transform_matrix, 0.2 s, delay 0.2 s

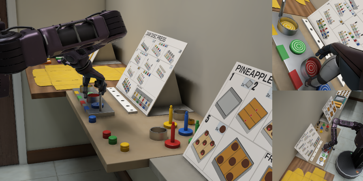R 513 1 49, 0 0 -100, 100 -9 0, 64, tips 12 0 105, 21 77 105, 6 77 105, -8 36 48, -19 35 44. Base. Camera -443 -1050 463, 73 63 -27, 66 -75 1
matrix: 0.086 0.996 -0.003 0.513 0.996 -0.086 0.001 0.001 0.000 -0.003 -1.000 0.049; gripper: 0.064; thumb: 0.012 0.000 0.105; index: 0.021 0.077 0.105; middle: 0.006 0.077 0.105; ring: -0.008 0.036 0.048; little: -0.019 0.035 0.044
base: 0.000 0.000 0.000

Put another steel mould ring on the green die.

matrix: 0.099 0.995 -0.003 0.516 0.995 -0.099 0.001 -0.054 0.001 -0.003 -1.000 0.083; gripper: 0.068; thumb: 0.012 -0.001 0.105; index: 0.020 0.079 0.105; middle: 0.006 0.080 0.105; ring: -0.008 0.034 0.055; little: -0.018 0.034 0.048
